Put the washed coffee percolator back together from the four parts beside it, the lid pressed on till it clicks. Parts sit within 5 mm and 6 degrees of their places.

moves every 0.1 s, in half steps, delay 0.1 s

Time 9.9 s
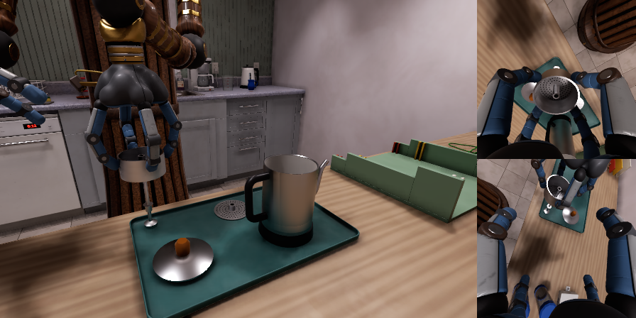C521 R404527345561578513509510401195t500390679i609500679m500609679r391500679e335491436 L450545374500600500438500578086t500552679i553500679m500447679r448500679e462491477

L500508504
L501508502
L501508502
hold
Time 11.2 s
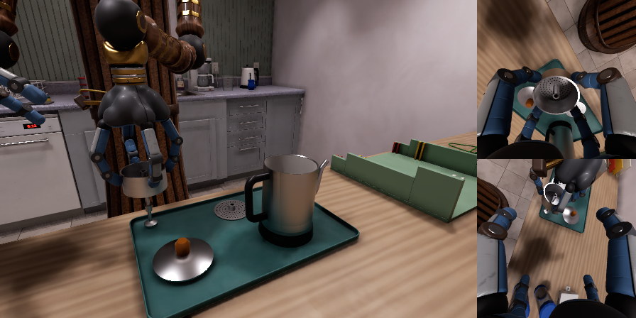C521 R404527345561578513509510401195t500390679i609500679m500609679r391500679e335491436 L450556374500600500438500578086t500552679i553500679m500447679r448500679e461492478

L501536502
L501532502
L502528503
L502514503
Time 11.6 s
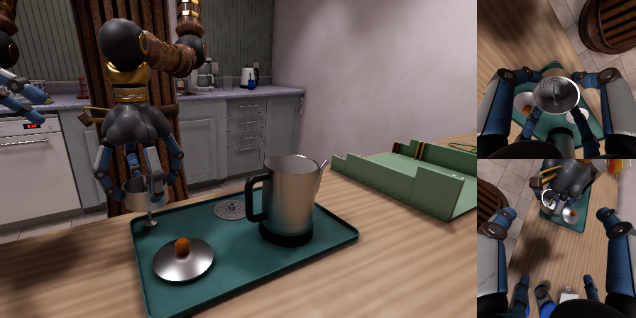C521 R404527345561578513509510401195t500390679i609500679m500609679r391500679e335491436 L450564374500600500438500578086t500552679i553500679m500447679r448500679e461492478

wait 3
Lt500494498i491500498m501510498r509500498
Lt500499500i499500500m500501500r501500500
Lt500501500i501500500m500499500r499500500
Lt500501500i501500500m500498500r498500500
Lt500502500i502500500m500498500r498500500
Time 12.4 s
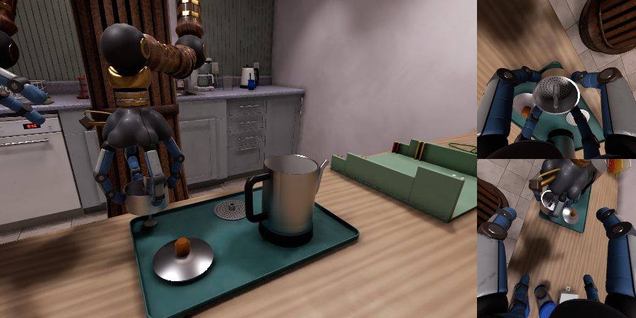C521 R404527345561578513509510401195t500390679i609500679m500609679r391500679e335491436 L450564374500600500438500578090t500554679i555500679m500444679r445500679e461492478

Lt500503500i502500500m500498500r498500500
Li502500500m500498500r498500500
Lt500502500m500499500r498500500
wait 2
L501494502
L501482502
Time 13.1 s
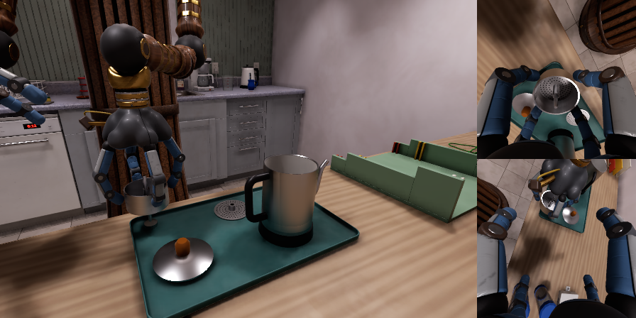C521 R404527345561578513509510401195t500390679i609500679m500609679r391500679e335491436 L450564374500600500438500578095t500557679i557500679m500443679r443500679e461492478

L501474502
L501472502
L501474502
L503482501
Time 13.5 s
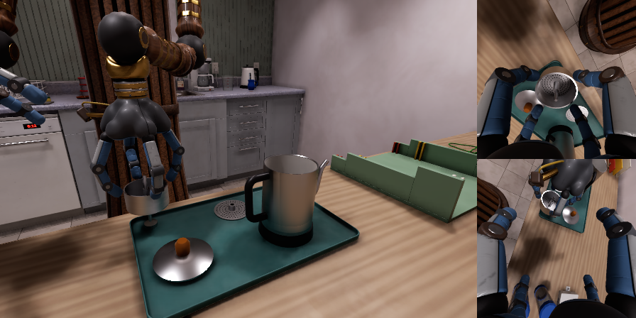C521 R404527345561578513509510401195t500390679i609500679m500609679r391500679e335491436 L450558374500600500438500578095t500557679i557500679m500443679r443500679e461492478

L503490501
hold
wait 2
Lt500494500i494500500m500506500r506500500
Lt500489500i489500500m500511500r511500500
